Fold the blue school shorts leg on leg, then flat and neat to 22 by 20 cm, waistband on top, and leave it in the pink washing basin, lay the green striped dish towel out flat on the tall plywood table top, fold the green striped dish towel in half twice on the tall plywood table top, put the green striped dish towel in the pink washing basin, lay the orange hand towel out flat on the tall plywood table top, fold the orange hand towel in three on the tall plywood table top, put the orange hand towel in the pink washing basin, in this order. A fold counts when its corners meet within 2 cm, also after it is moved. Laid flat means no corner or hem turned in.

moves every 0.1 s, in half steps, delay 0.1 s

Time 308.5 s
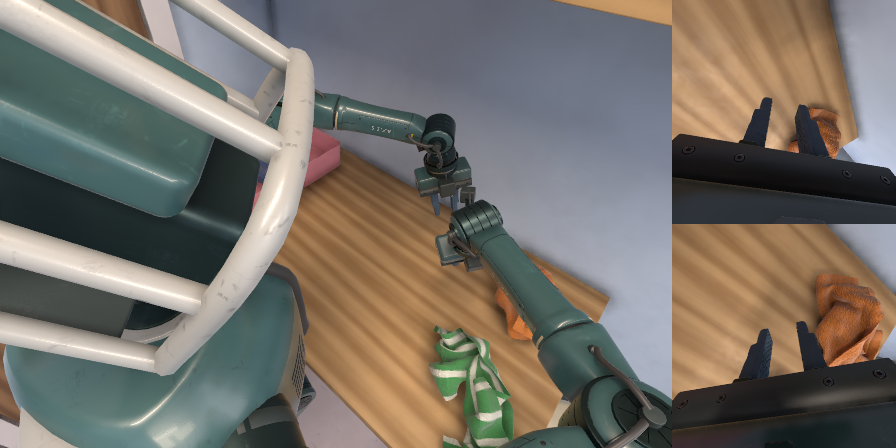C546 R570647365527588538595469504031e564588270 L569646403530595501595470505029e478589417

R509496473500510507500 L493500484501508503500
R511496467499514509500 L492500481502510504500
R513498459497518512500 L490500478501512505500
R514498450498522515500 L489500472501514505500
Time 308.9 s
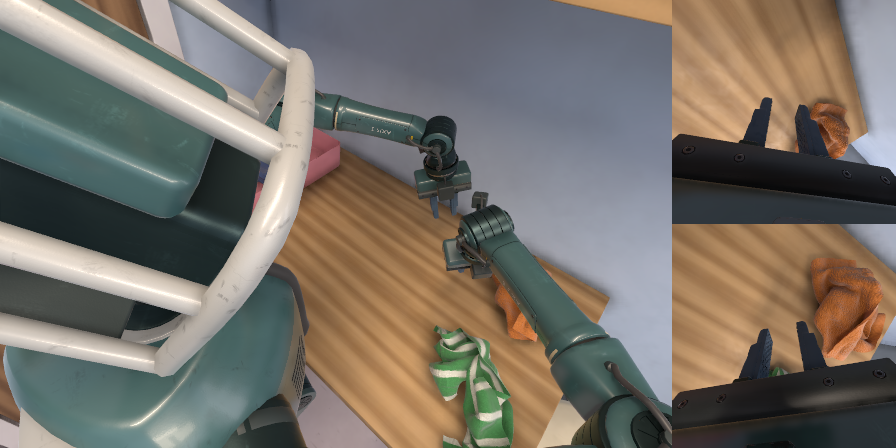C546 R572646358525590535597476495031e566588265 L567646399527596500596473498029e479589417

R516496442500524516500 L488500465503518507500
R516496438499528518500 L486502461504520509500
R518496431498530520500 L485502456503522511500
R517498429497532521500 L486502454502522508500
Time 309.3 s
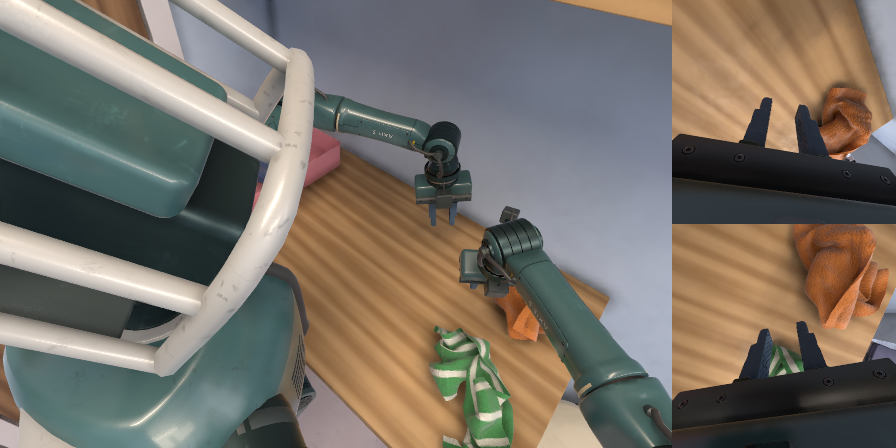C546 R576645345519593530596488475031e568588254 L564647391521598499596479484029e481588415

R515498428498532522500 L486502450502522508500
R514498429498532522500 L486504450504522509500
R513500428497532521500 L489504449503524511500
R512500430497532521500 L489502449503522511500
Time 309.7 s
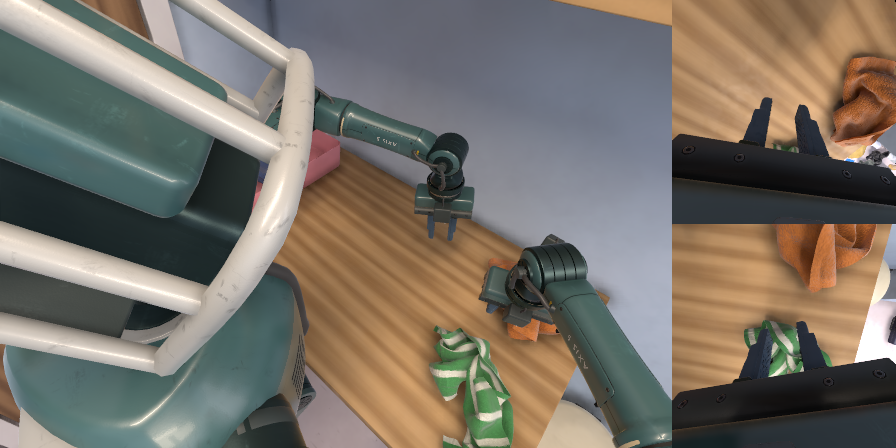C546 R579645330511596525588502453031e568589241 L561647381515599498593485467029e484588413

R509500431497532521500 L490502447502522508500
R509498431498534522500e492498446 L490504447502522508500
R507498434498532522500e491498445 L490506447504524509500
R506500436497532521497e489498449 L491506445504524509500
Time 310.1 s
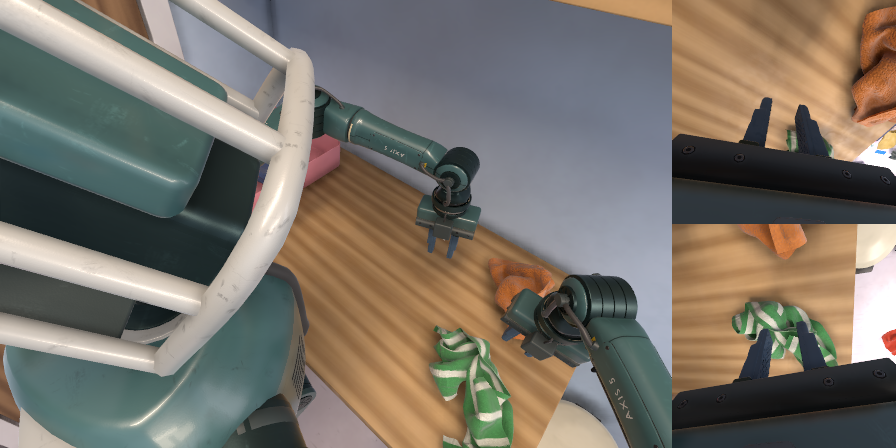C546 R581644316501597522573515434031e567589229 L559648369508600498587492452029e490587409

R503502437497532521500 L492506444504522509500
R503500437498532520500 L491506445502522508500
R502500438498534520500 L492504444502522508500
R499502439495534516500 L492506444503522507500
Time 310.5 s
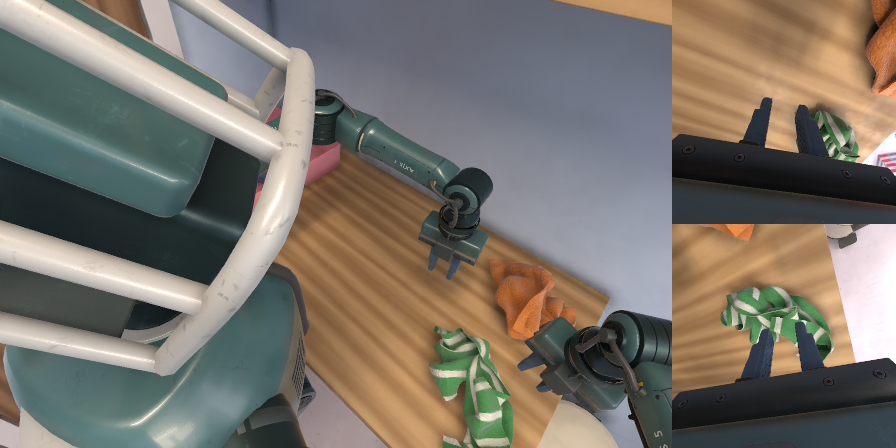C546 R581645302491597522552523418028e564589218 L557649358501600500578499438029e496588403

R498504441495536513500 L494508440502522504500
R496506441492536509500 L496510441501520503500
R494508440492536509500 L495514439501520503500
R496510441492538509500 L498516438502522501497
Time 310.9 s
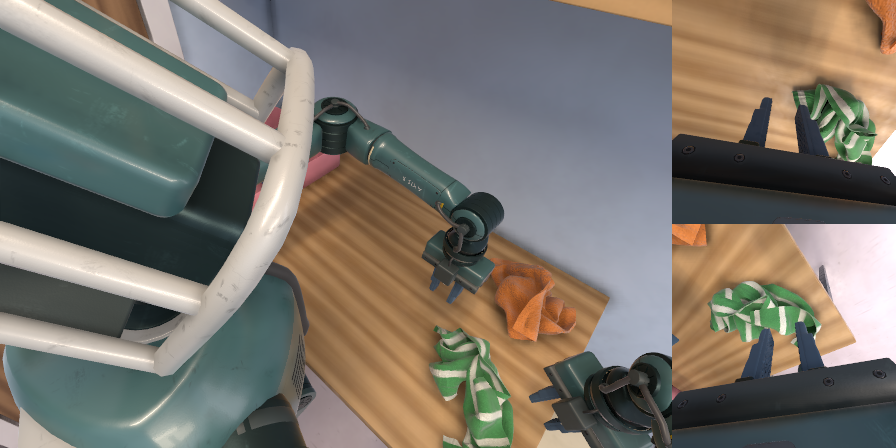C546 R580646289489597520527522406028e559590209 L556651345499600501568502427029e502589396

R493514442492538509500 L500518434502522501500
R490516443492536509500 L501518433502520501500
R490518443492536509500 L501520433500520500500
R490518443492536509500 L501522433500522500500
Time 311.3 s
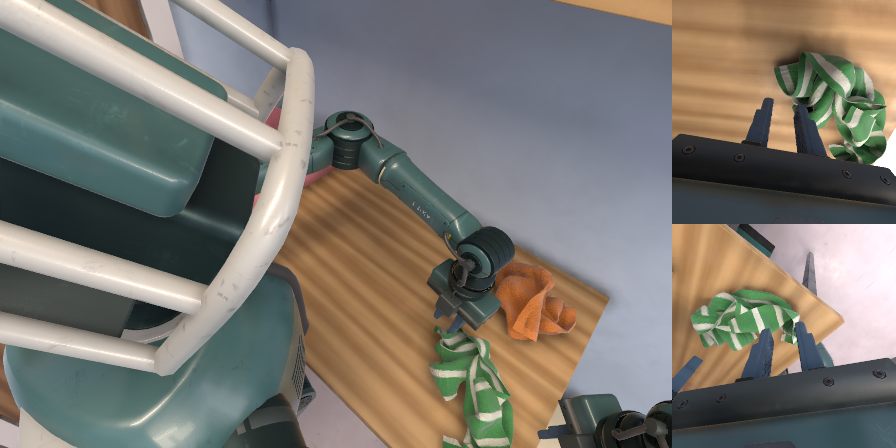C546 R578649277488598518499518402028e553591200 L555655331499600503556503417026e509591387

R488520446493536508500 L502522434502520501500
R488520451493534508500 L503522437502518501500
R488518458493530508500 L504520442500516500500
R489516463494526506500 L505518449500516500500
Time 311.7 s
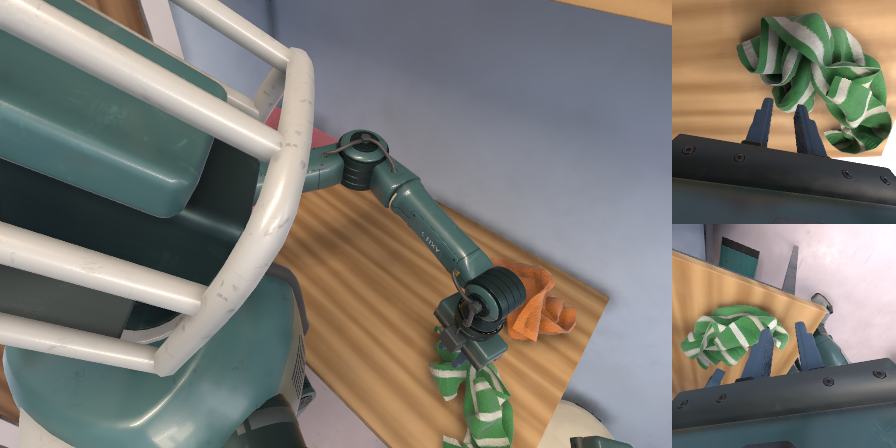C546 R576653267486598516474512404028e547592192 L556660318498600504544504410026e514594376

R491514469495522504500 L502514457502512501500
R492510474495518504500 L503512464502510501500
R492508481496514502500 L502510473500508500500
R494506487498510503500 L502508480500506500500
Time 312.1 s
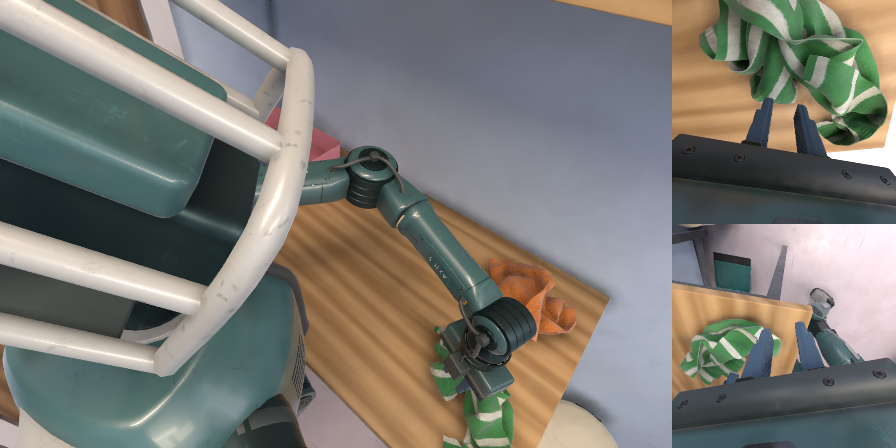C546 R574655261486598515460508409028e544592189 L556663310498600505536505407026e516596369

R498504492 L500504488
hold
hold
hold
hold
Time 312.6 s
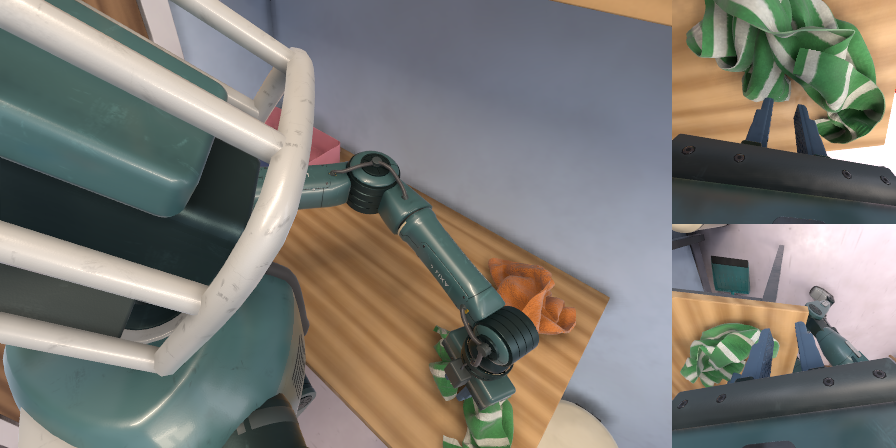C546 R573656260485598515458507409028e543592188 L556663308498600505535506407026e516596367

L501510498498496499497
L501520498498492499495
L501524498500492500500
L501522498500492500497
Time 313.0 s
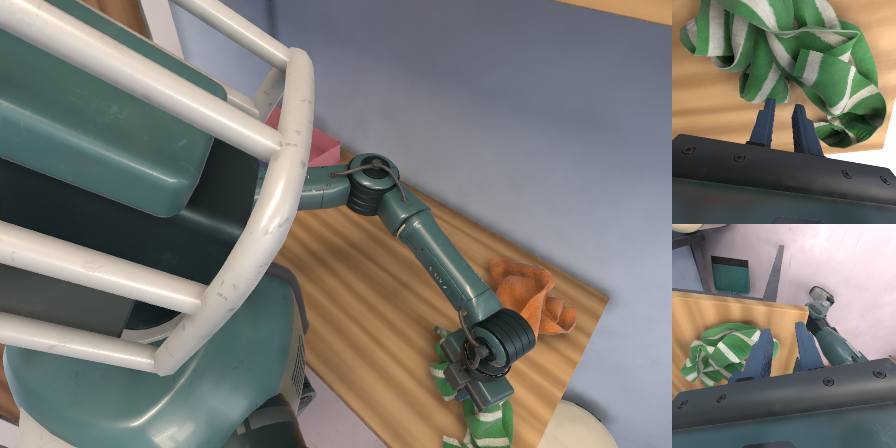C546 R573656260485598515458507409028e543592188 L557667308498600504539505408021e516598367

L501522498500490500500
L501520498500490500500
L501516498500492500500
L500514500
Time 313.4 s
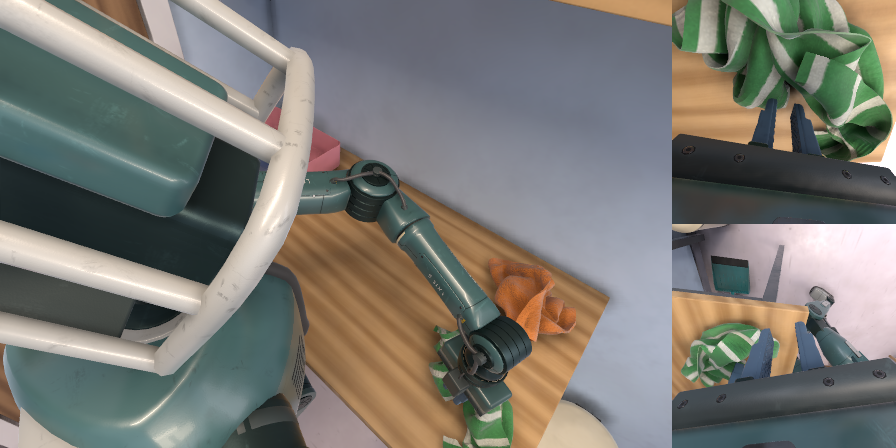C546 R573656260485598515458507409028e543592188 L557671308498600504545505411018e516600366

L500514500500498500500
L500514500500498500505
L499512502
L499510502
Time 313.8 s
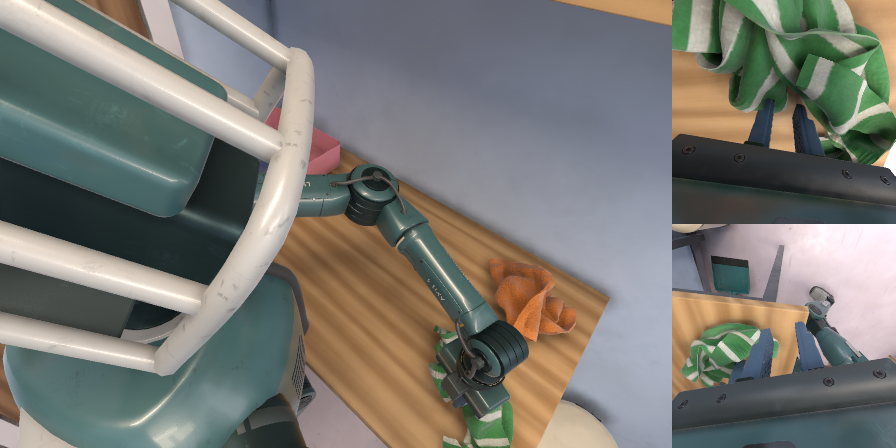C546 R573656260485598515458507409028e543592188 L557674308497600504546505411023e516602366

L498510503
L498510503500500500504
L498508503
L498506503500500500503
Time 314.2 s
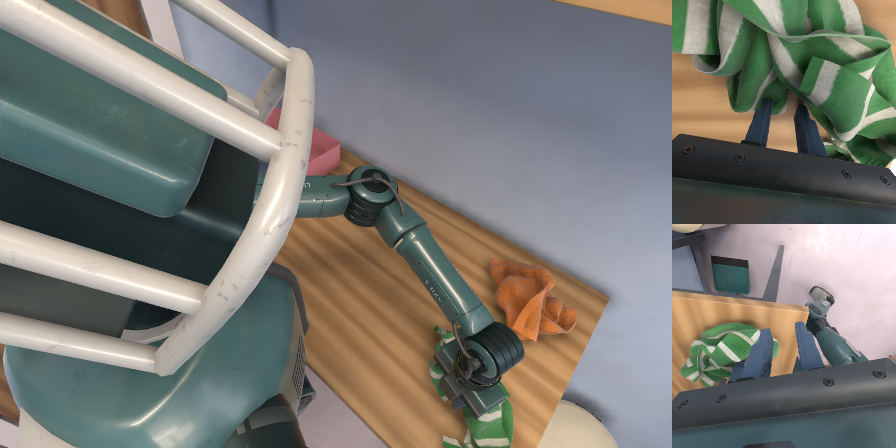C546 R573656260485598515458507409028e543592188 L556675308497600504546505411027e516603366

L498504503
L498504503
hold
hold
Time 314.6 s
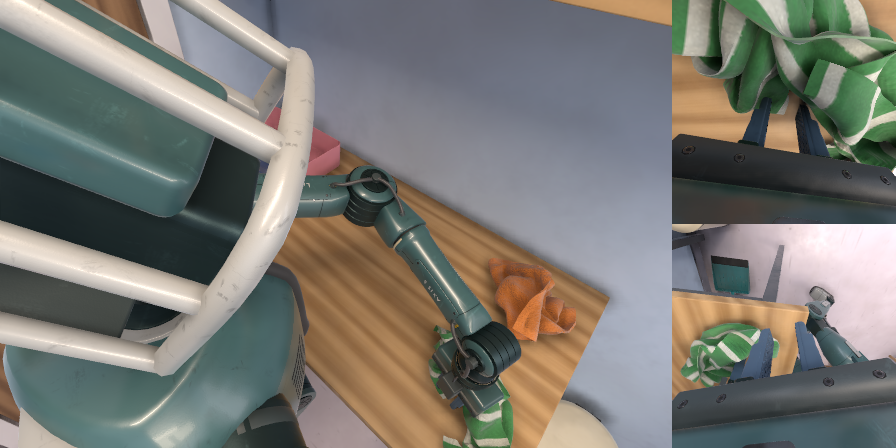C546 R573656260485598515458507409028e543592188 L556676309498600504546505411030e516603367

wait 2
L500504500
hold
L500506500
L500506500
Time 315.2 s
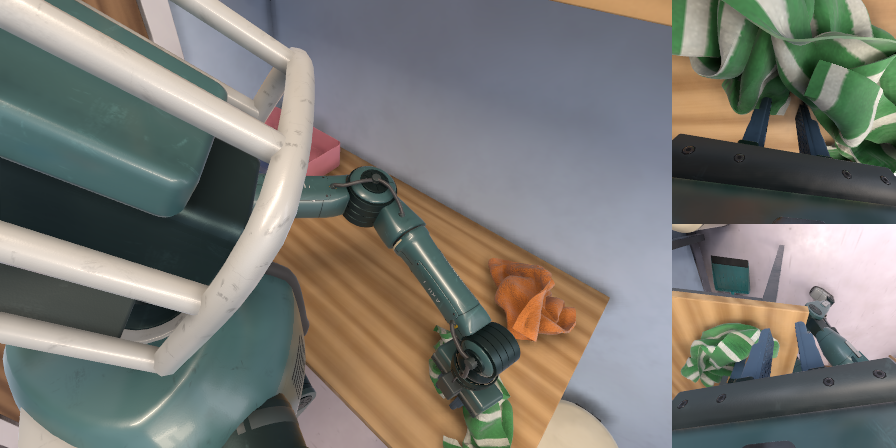C546 R573656260485598515458507409028e543592188 L556677309498600504546505412030e516603366

L500506500
hold
R500500500
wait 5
L500506500
hold
hold
hold
L500504500
L500504500500500500493
hold
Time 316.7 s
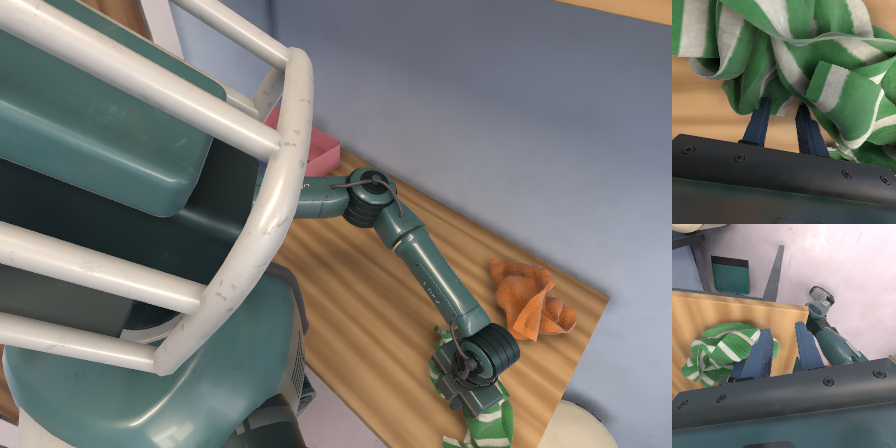C546 R573656260485598515458507409028e543592188 L556677309497600505546505412030e516604366

hold
hold
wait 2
L498504499498500499494
hold
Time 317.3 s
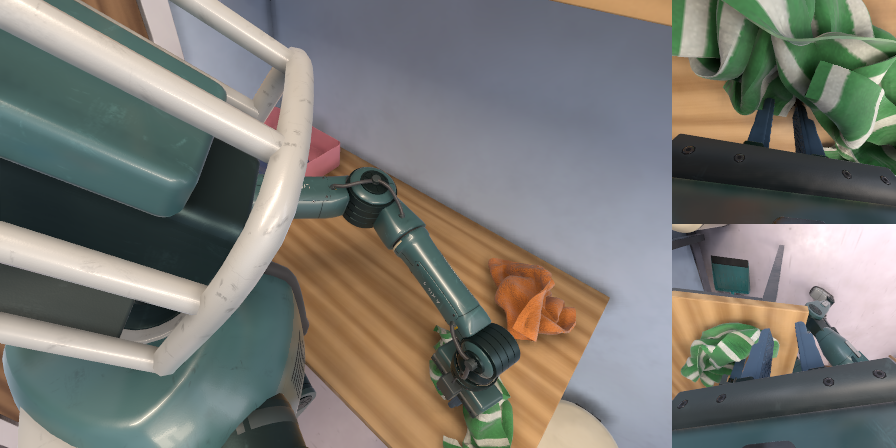C546 R573656260485598515458507409028e543592188 L556677309498600505546505412024e516604366

hold
L500506500
L500506500500500500494
L500504500
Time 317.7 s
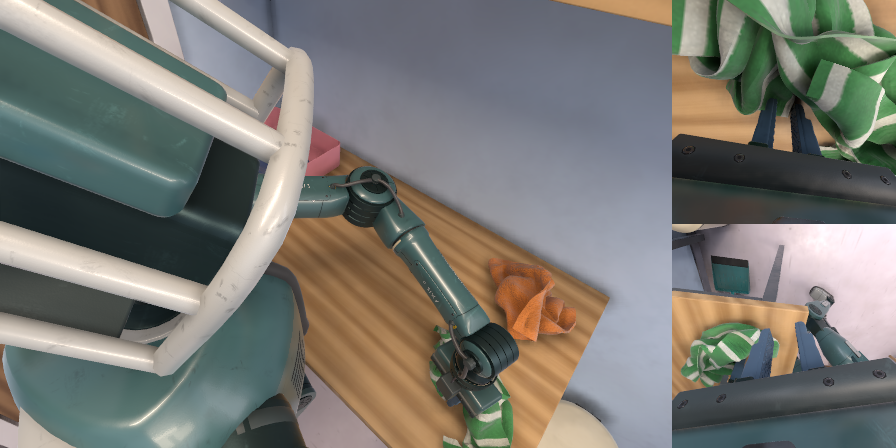C546 R573656260485598515458507409028e543592188 L556677309498600504546505412014e516604367

hold
hold
L500506500500500500496
hold
L499504502
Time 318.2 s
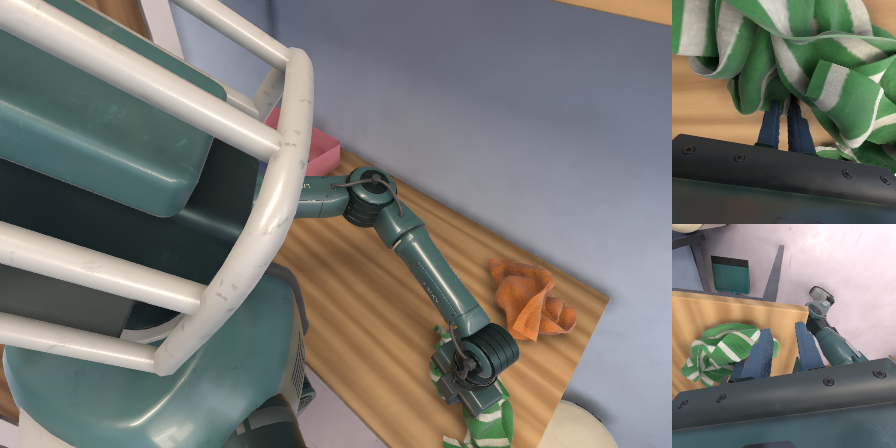C546 R573656260485598515458507409028e543592188 L556677309498600505546505412011e516603366

hold
L499506502500500500496
L499506502500500500504
L499504502
hold
L500506500499500502490
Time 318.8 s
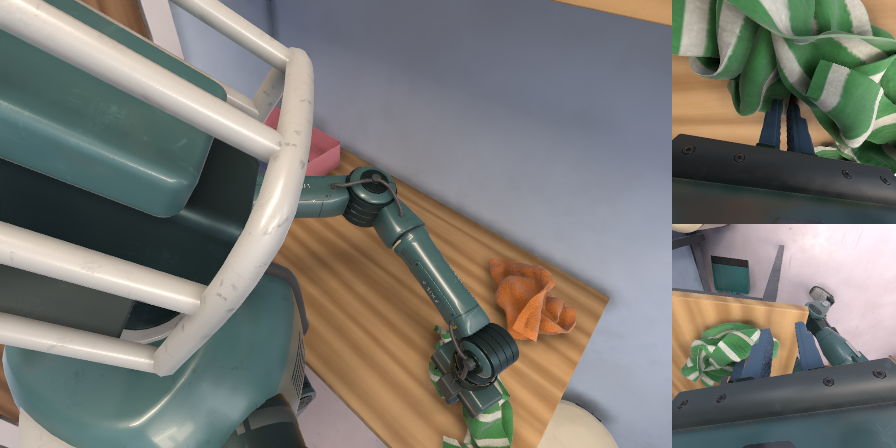C546 R573656260485598515458507409028e543592188 L556677309498600505546505412009e516603367

hold
L499504502
hold
hold
hold
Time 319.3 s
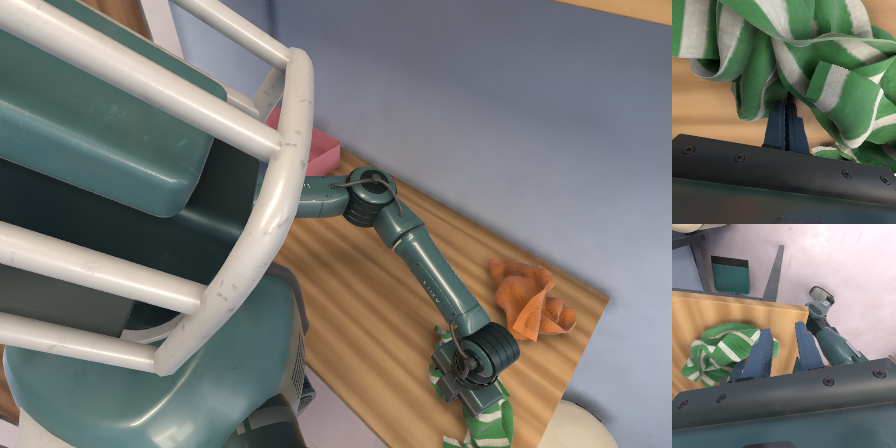C546 R573656260485598515458507409028e543592188 L556677309498600504546505412002e515604367

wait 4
R498500503 L499498502
R496500507 L496490502
R493500512 L494478506
R491500515 L492470509
R488500521498500499500 L488470512499502497500
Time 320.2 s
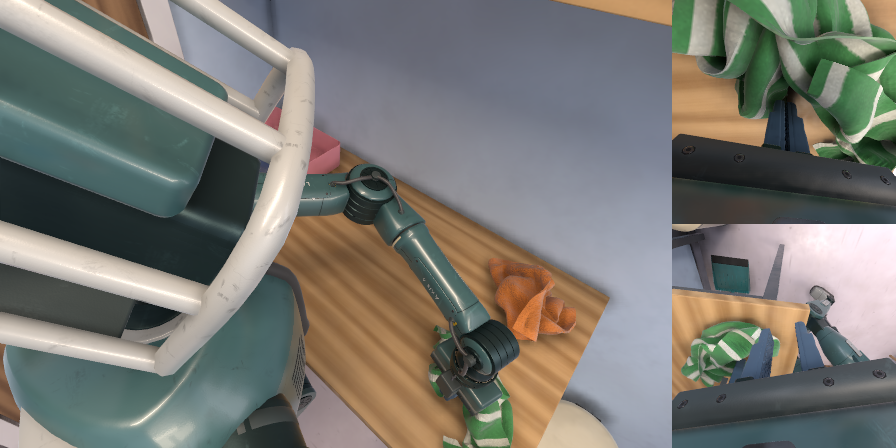C546 R572656262485598515458507409028e544592189 L555674310498600504546505412002e515601369

R483502525497500498500 L487472513498504496500
R479502527495500497500 L485476514496506495500
R479504527494500494500e519494519 L484480516495508492500
R481506528492500493500 L480484518493508491500
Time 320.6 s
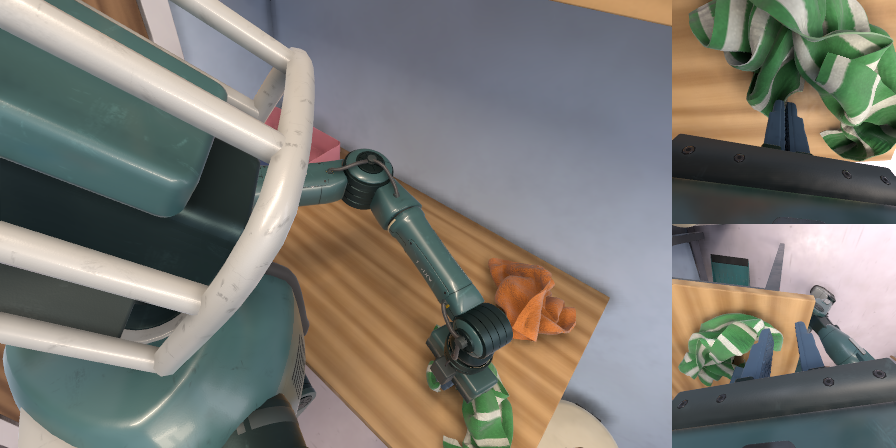C546 R569656267487598512458505409028e547592192 L552668313501600502544501410002e513598376

R480506530491500495497 L478486522492508490500
R477508531491500495500 L478486522492510490500
R474510531491500495500 L475486522495510490500
R473512533492500493500 L471488525495510490500
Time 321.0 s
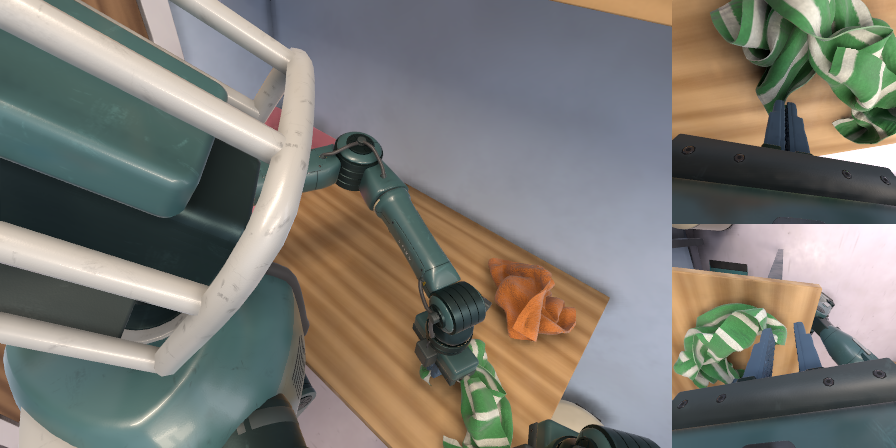C546 R564658273491599506459501409025e553592199 L548665317509600497537494407002e509596386

R472514535491500495500 L470492526493508491500
R472514535491500495500 L469494528493508491500
R471516536493500496500 L468494530493510491500
R471516534494500494500 L469494528493510491500
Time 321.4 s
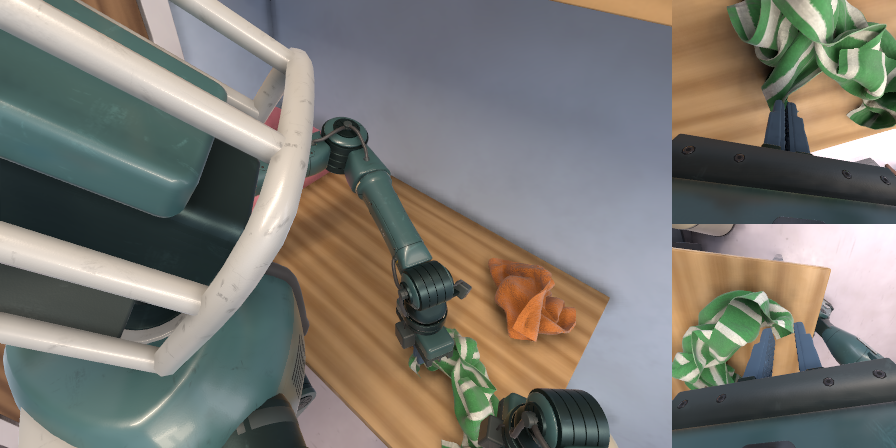C546 R558660281495600499459497409025e559593208 L541663323515598492531487406002e502595397

R475514530494500494500 L471496525494508494500
R482510522495500497500e517500538 L479500520496504495500
R486508515e511494528 L485500514498504496500
R492504509e505498515 L491500507
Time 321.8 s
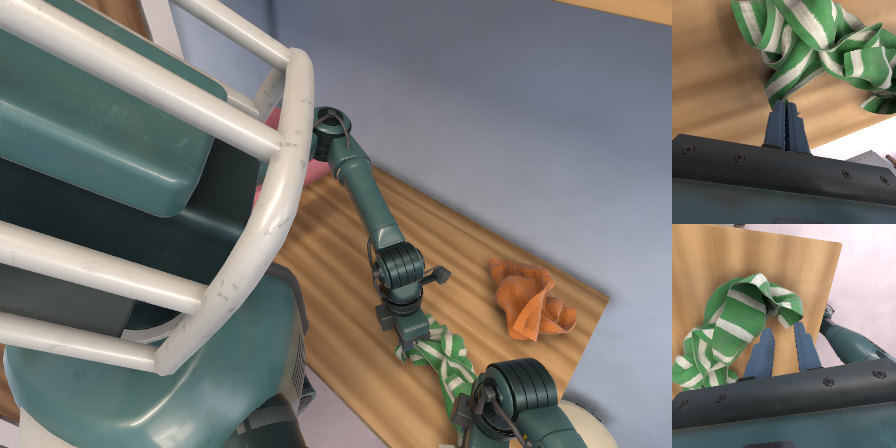C546 R553663287498600495459495409025e563594216 L536663328520597487525482405002e496595404

R496502502500500500500
R500500500
hold
hold
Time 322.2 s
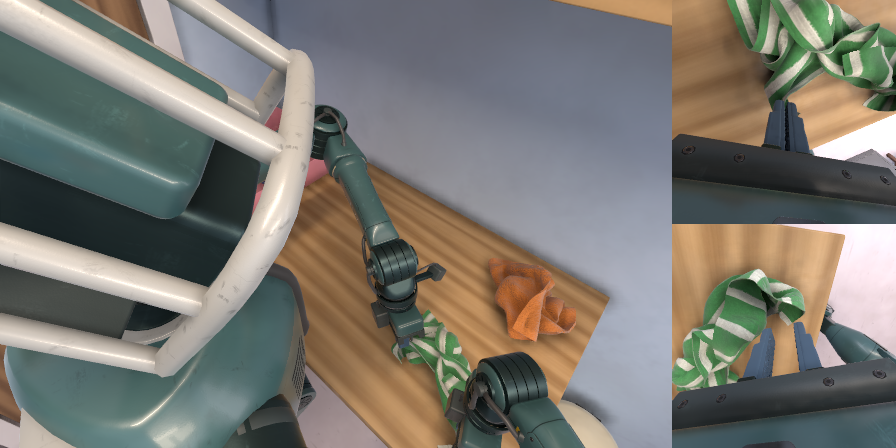C546 R553663287498600495459495409025e563594217 L535663329520597487524482405002e495595404

R497504501500494500500
R493508503500486500500
R491516507500478500500
R491520507500472500500
R491522504500470500500
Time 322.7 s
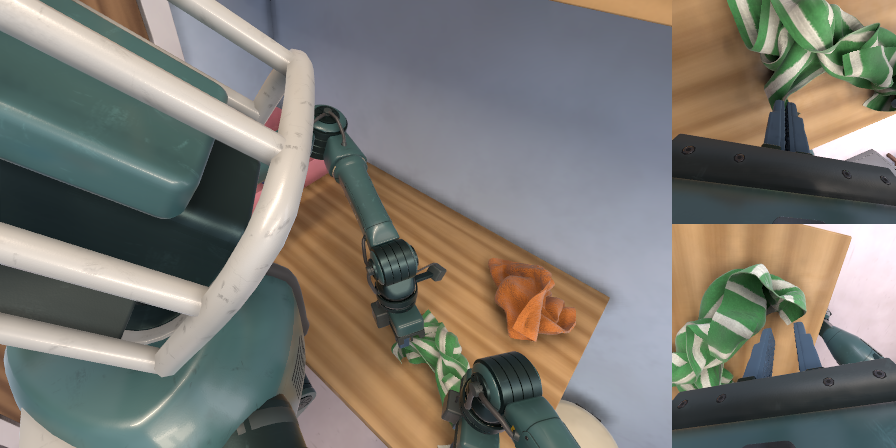C546 R551666288498600495469495405025e564595219 L535663329520597487524482405002e495595404

R492524502500470500500
R495526501500474500500
R498528499500480500500
R501528498500490500500
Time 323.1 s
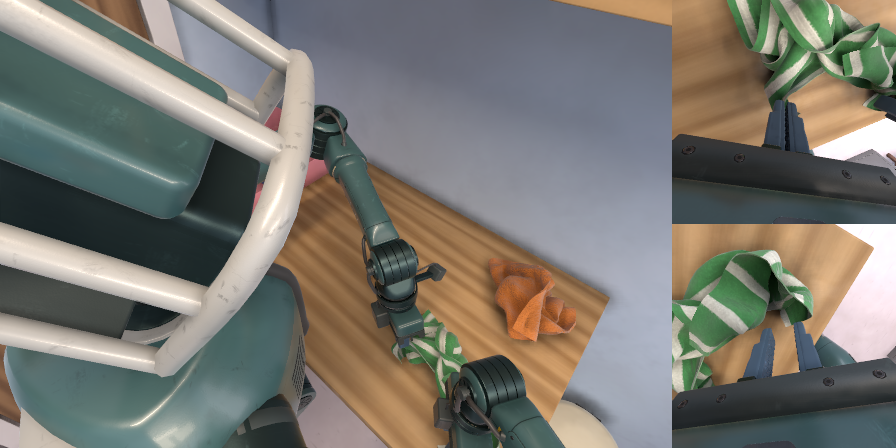C546 R550671289499600495489495401025e564598220 L535663328520597487524482405002e495595404

R505528496
R505524496
R503518495
hold
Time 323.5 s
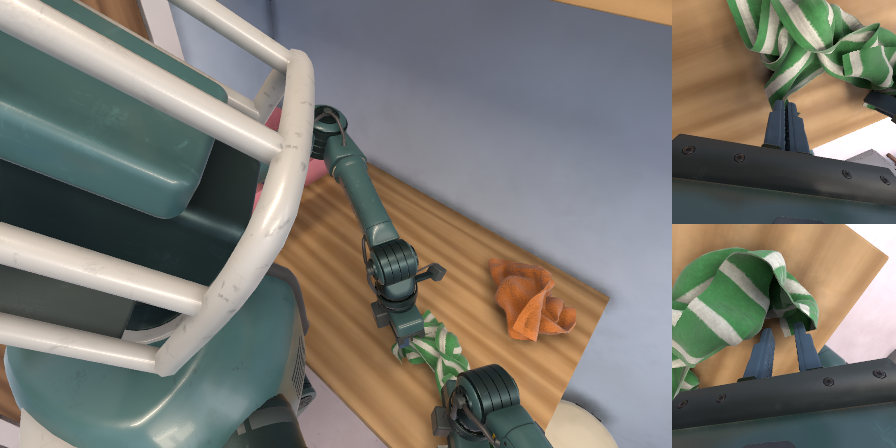C546 R551677288500600495492495400025e564600220 L535663328520597487524482405002e495595404

hold
R500500500
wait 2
R500502500
R500504500
R500506500
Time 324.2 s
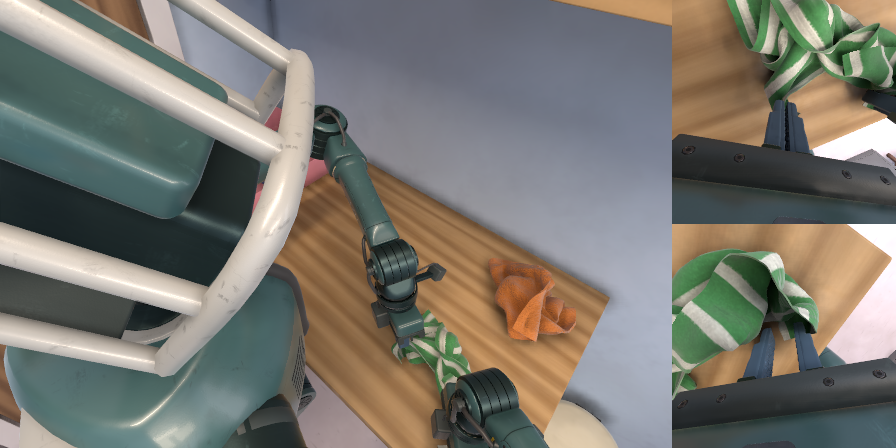C546 R551677287500600495492495400025e563600220 L535663328520597487524482405002e495595404

R500506500
R500506500
R500506500
R500506500
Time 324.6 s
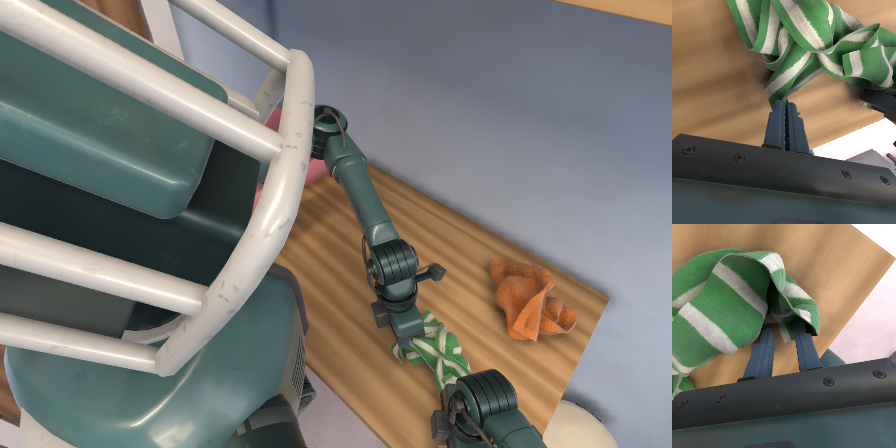C546 R551679287500600495492495400025e563601220 L535663328520597487524482405002e495595404

R500506500
R501506498
hold
hold
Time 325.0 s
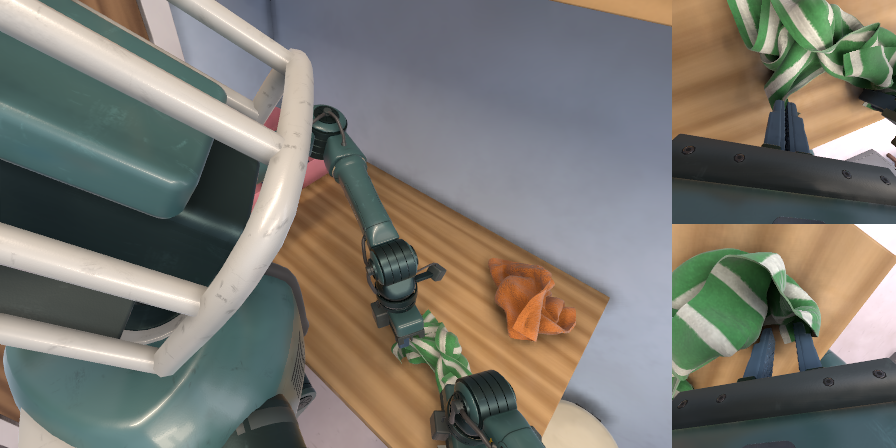C546 R551679287500600495492495400024e563601220 L535663328520597487524482405002e495595404

hold
R500504500
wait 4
R501504498500500500496
hold
hold
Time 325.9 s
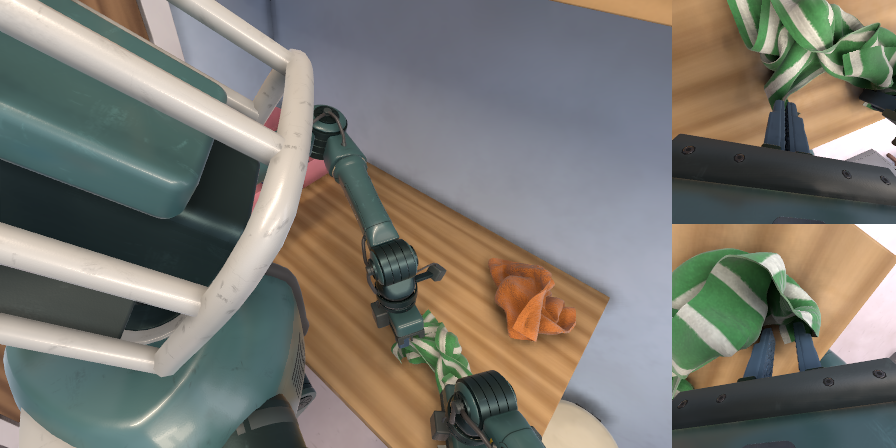C546 R551679287500600495492495400021e563601220 L535663328520597487524482405002e495595404

R500506500
R500504500500500500496
hold
R500506500500500500493
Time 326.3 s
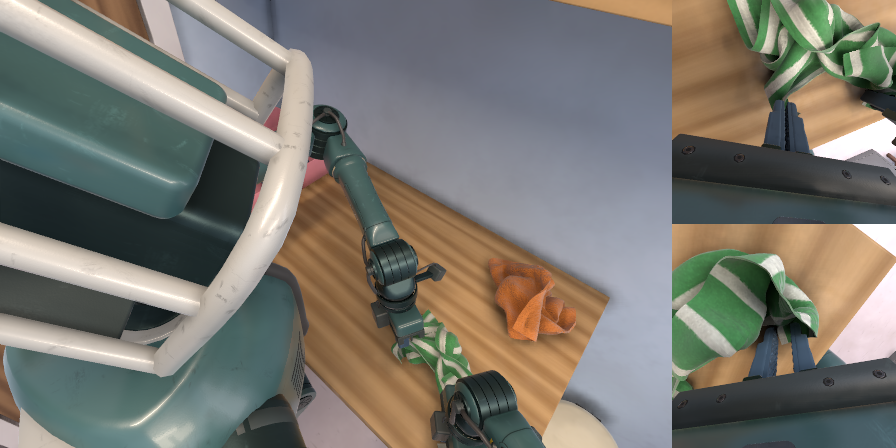C546 R551679287499600495492495400017e563601220 L535663328520597487524482405002e495595404

hold
R500504500
hold
R500504500501500498497
R500504500501500498507
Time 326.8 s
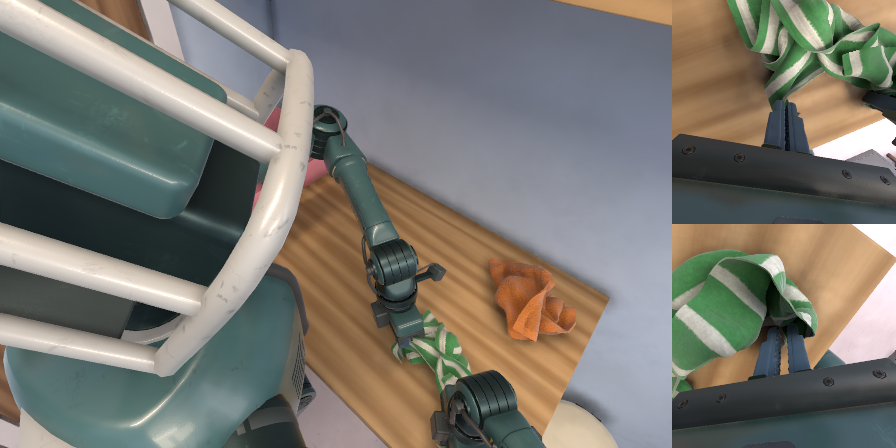C546 R551679287500600494492494400006e563601220 L535663328520597487524482405002e495595404

R500506500500500500500
hold
R500504500500500500495
hold
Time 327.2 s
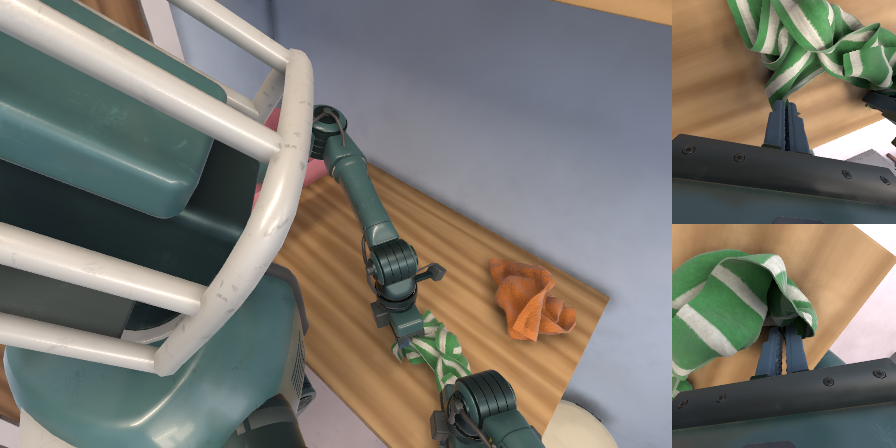C546 R551679287500600495492495400007e563601220 L535663329520597487524482405002e495595404

R500506500
hold
hold
R501504498
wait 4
R501498498500496500500 L500496504500502500500
R501490498500492500500 L498492508500506500500
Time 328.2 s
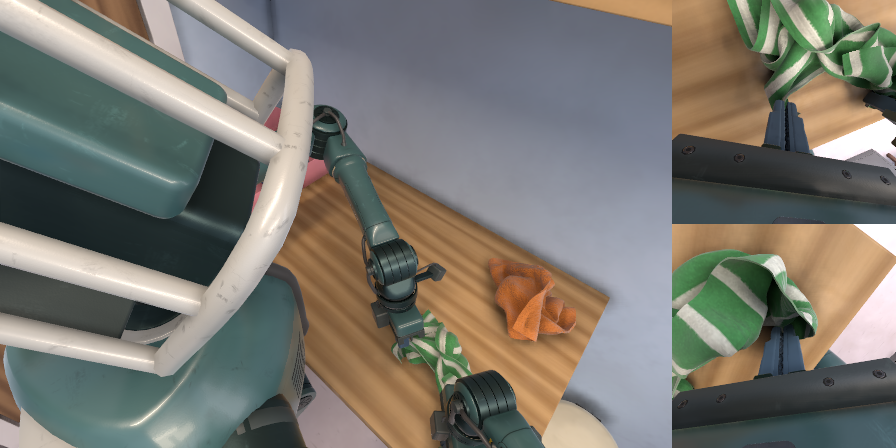C546 R551679287500600495492495400002e563601219 L535663329520597487524482405002e495595404

R502480497500488500500 L496488514502508501500
R502472497502484501500 L495484516503510502500
R502468497502478501500 L493480519504512500500
R501464498502476501500 L495478520504516500500
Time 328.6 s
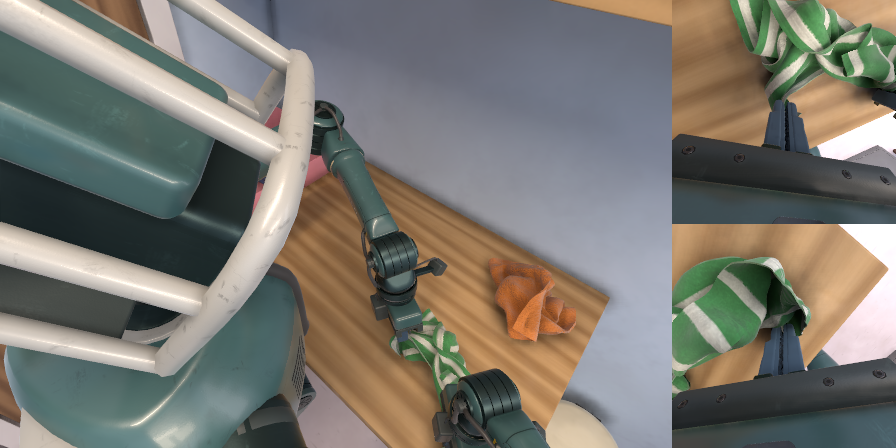C546 R551675287500600496503496400002e563598217 L535660332518597487518484403002e493592406

R502460501504472500500 L496476523504516500500
R503456502505468499500 L496474523507518500500
R507456504508466498500 L493470524508520498500
R510454511508464498500 L494470522509520496500
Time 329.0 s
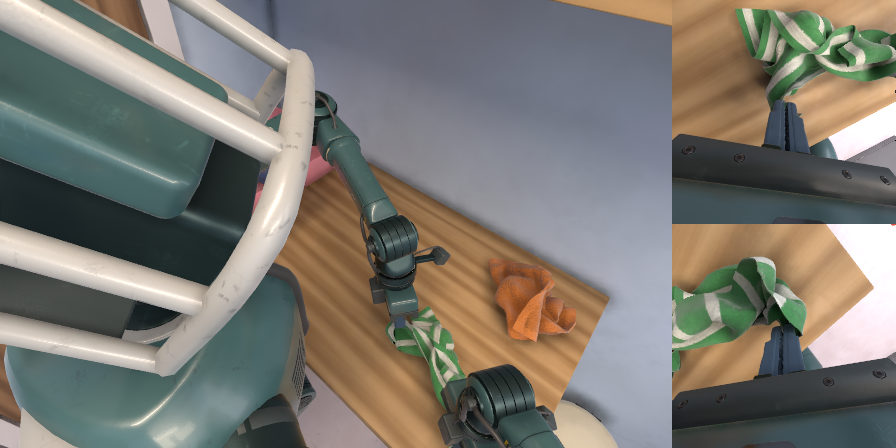C546 R552666287501600499524499403002e562594214 L533654336517598489506488401002e490588409

R512456514508462498500 L496470523508520495500e481472512
R514456515511462497500e497476489 L497468521507520497500e481470512
R516458516511462497500 L497468521508520498500
R518456517509462496500 L497468521509520496500
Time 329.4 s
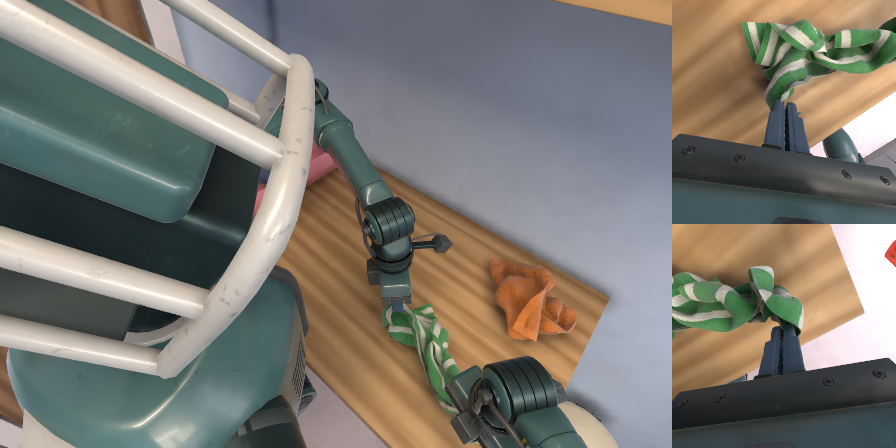C546 R555656290502600507549505413002e561590212 L532648341519598492491493401002e486582411

R516458516508462495500 L498470522509522496500
R514456515507462492500 L500466523509522496500
R512456514504464489500 L498466522512522496500
R511458516502466485500 L500466523513520494500
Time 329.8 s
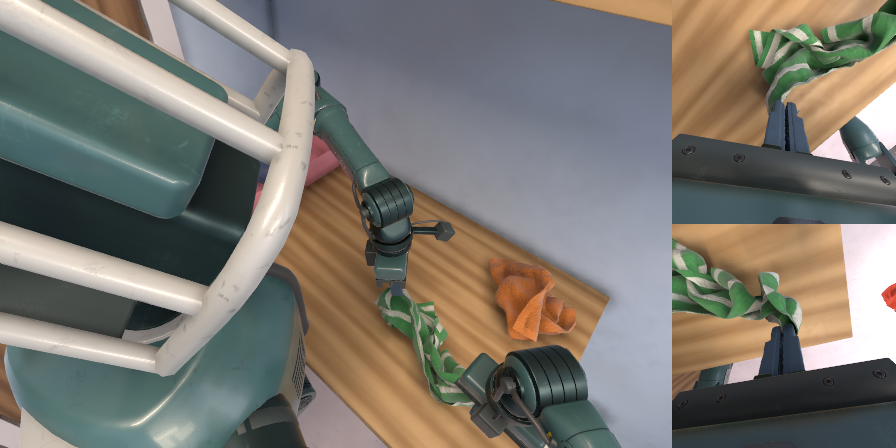C546 R558647293503599514571507430002e560587211 L532641346521598496475501403002e482578413

R509458520503464483500 L501464522513520494500
R508458521501464482500 L503464523513520494500
R508458521501466482500 L500464523513522494500
R508458521501466482500 L502464524513522494500
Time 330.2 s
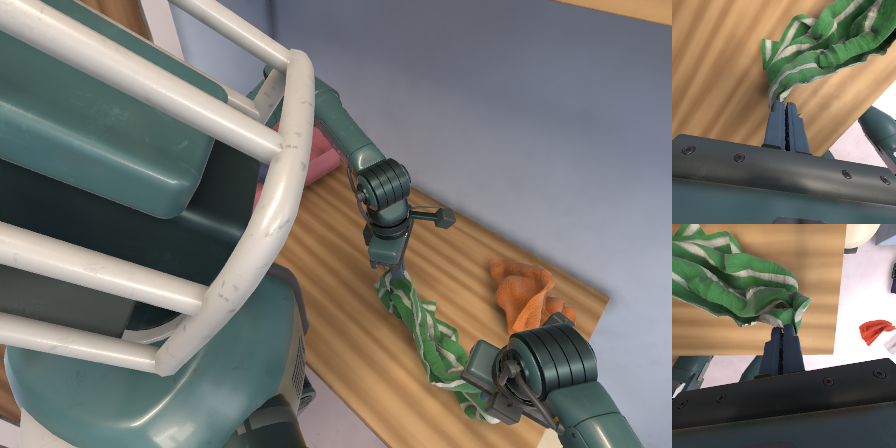C546 R560638297512598517587498451002e561583214 L532633350525597502461512408002e479574414

R507458523501464482500e502476508 L503462523513522494500
R505458522501464482500 L504460521513520494500
R505458522503466483500 L503460523514520492500
R505456522503466483500 L503462523513520494500
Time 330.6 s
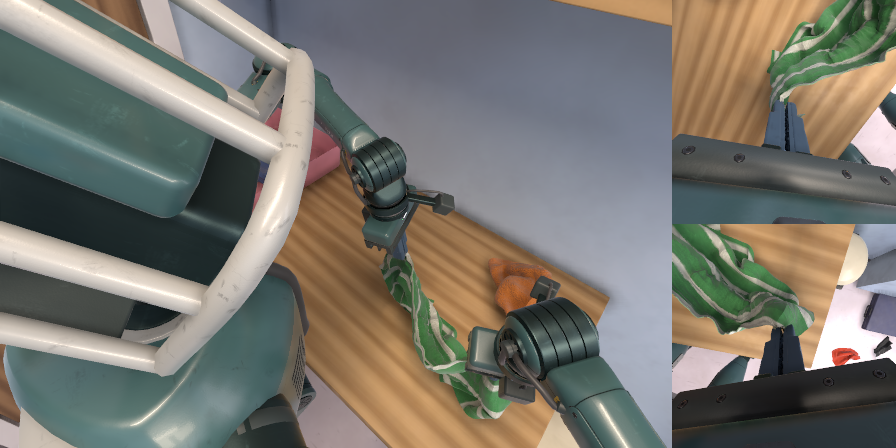C546 R562629302519596522596487475002e562579216 L533625355531595506448522417002e475570416

R505454522501466482500 L503460523513522494500
R507454520500466481500 L502460520514522492500
R505454519499466478500 L502458520515520490500
R505452519497468477500 L502456520515518490500e475480503
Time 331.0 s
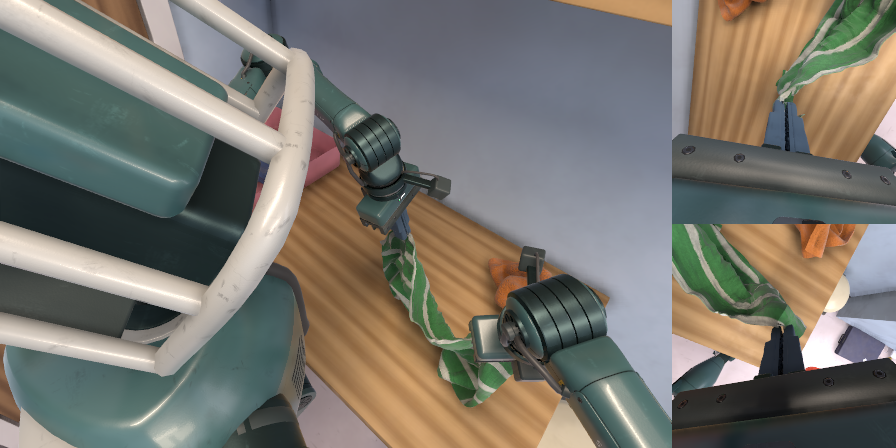C546 R563619307525592529597474499002e562575217 L533616360537592510438533429002e470567417

R505452519496470476500 L502456520513518489500e472480504
R506450517497472475500 L503458518513518489500
R504452516498472476500 L503458518513518489500
R505456515499474478500 L502460515513516489500
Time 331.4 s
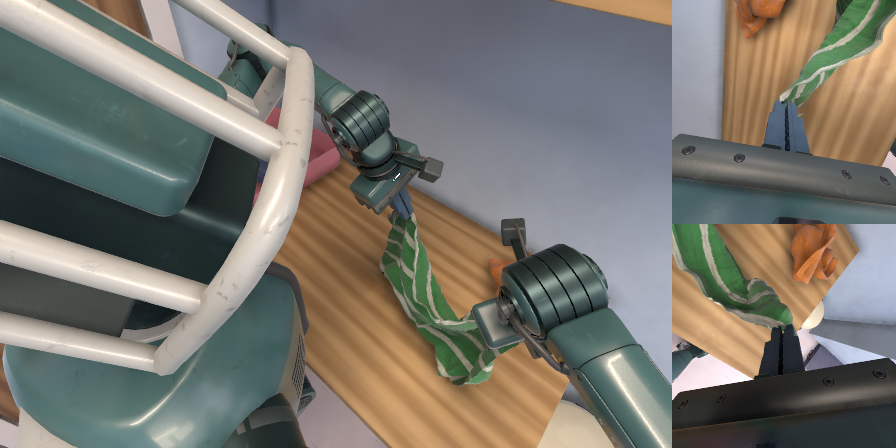C546 R564609311535588533588457521002e561570220 L534607364546588514432545442002e464564418

R503460514497476482500 L502464513512514491500
R503464511498480485500 L503468511511512493500
R503470511499482486500 L501472510509510493500
R502474508498486487500e495484501 L502476508506508494500
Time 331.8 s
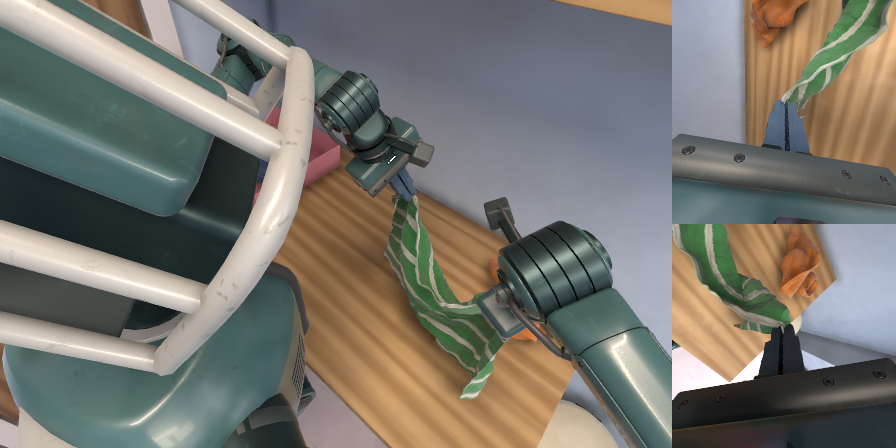C546 R565600313540584538577447535002e561568221 L534600367553583516430554453002e461563419

R500480507499490490500 L501482505505508496500
R501486505500492493500 L501486505505506496500
R501492503
hold
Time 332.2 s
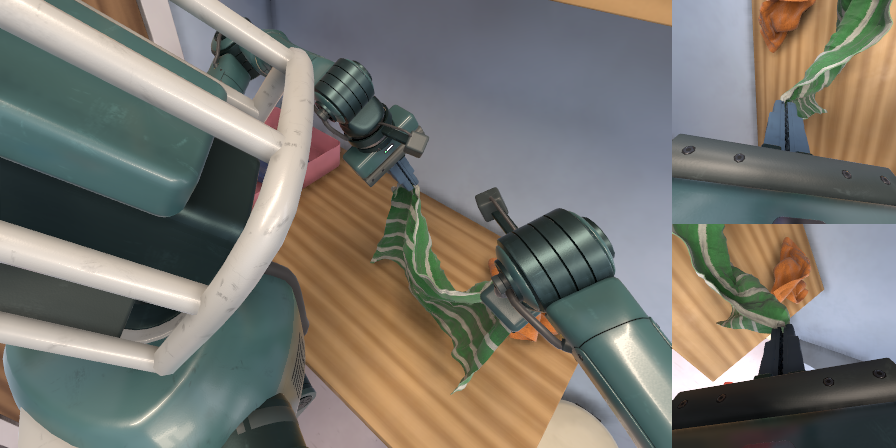C546 R565597315542581541571443541002e560566221 L534596368556581517430557458002e459563419

hold
hold
hold
hold
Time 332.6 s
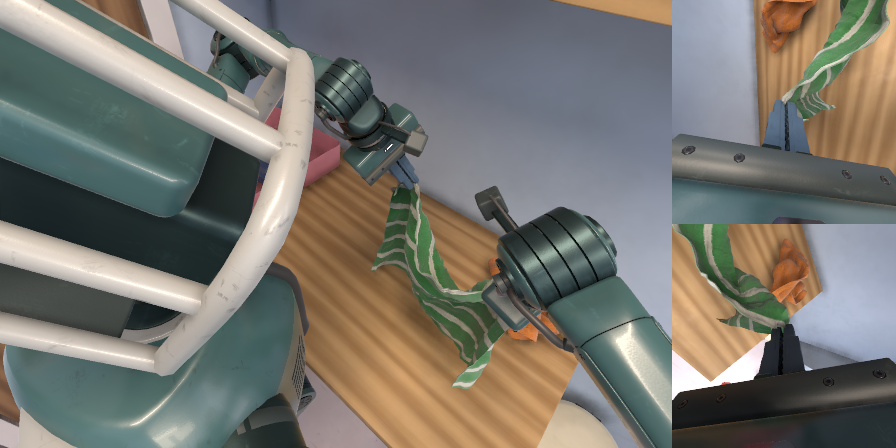C546 R565596315542581541571442541002e560566221 L534596368556581517430558458002e459563419

hold
hold
hold
hold
